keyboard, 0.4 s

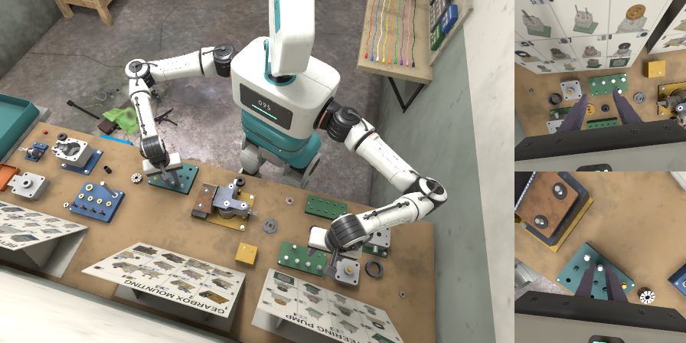R -322 1045 507, 0 100 0, -96 0 -28, 25. L 215 878 183, 0 100 0, -96 0 27, 60. Base. Camera 1090, 2 88 47, 100 -2 0

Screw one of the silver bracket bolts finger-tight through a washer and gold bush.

R> x25
